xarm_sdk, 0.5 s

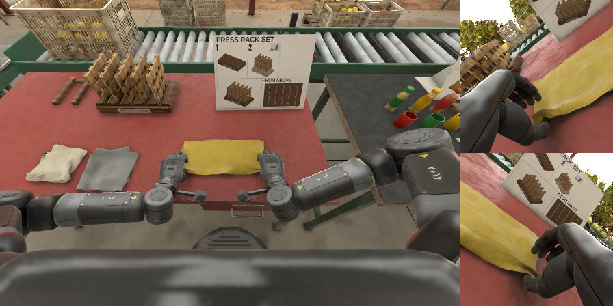R 370 -116 829, 41 1 -91, 91 2 41, 38, tips 15 20 124, 21 73 125, 4 74 125, -13 74 122, -27 76 109. L 363 169 829, 40 1 -92, -91 -2 -40, 38, tips 15 -20 124, 21 -73 126, 4 -73 125, -13 -74 122, -27 -76 110. Base. Head 0 57. Camera 66 1 1415, 53 0 -85, 0 -100 0
right.set_servo_cartesian([369.9, -116.4, 829.1, 155.9, 0.1, 91.1])
right.set_gripper_position(339)
right.move_thumb(15.1, 20.3, 124.3)
right.move_index(21.0, 73.3, 125.5)
right.move_middle(4.3, 73.8, 125.0)
right.move_ring(-12.6, 73.8, 121.6)
right.move_little(-27.3, 76.2, 109.4)
left.set_servo_cartesian([363.3, 168.9, 829.0, -156.2, -0.1, -88.5])
left.set_gripper_position(338)
left.move_thumb(15.1, -20.1, 124.2)
left.move_index(20.6, -73.1, 125.6)
left.move_middle(4.2, -73.4, 125.2)
left.move_ring(-12.5, -73.7, 121.7)
left.move_little(-27.2, -76.0, 109.5)
base.move(0.0, 0.0, 0.0)
head.move(0.1, 57.4)

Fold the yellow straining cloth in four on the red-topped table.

right.set_servo_cartesian([367.4, -118.0, 842.1, 159.0, 0.0, 91.6])
right.set_gripper_position(491)
right.move_thumb(15.2, 9.3, 124.3)
right.move_index(21.0, 84.3, 125.5)
right.move_middle(4.3, 84.8, 125.0)
right.move_ring(-12.6, 84.8, 121.6)
right.move_little(-27.3, 86.2, 109.4)
left.set_servo_cartesian([360.0, 169.6, 841.2, -158.8, -0.1, -88.5])
left.set_gripper_position(492)
left.move_thumb(15.1, -9.1, 124.2)
left.move_index(20.6, -84.1, 125.6)
left.move_middle(4.2, -84.4, 125.2)
left.move_ring(-12.5, -84.7, 121.7)
left.move_little(-27.2, -84.0, 109.5)
base.move(0.0, 0.2, 0.0)
head.move(0.2, 57.3)
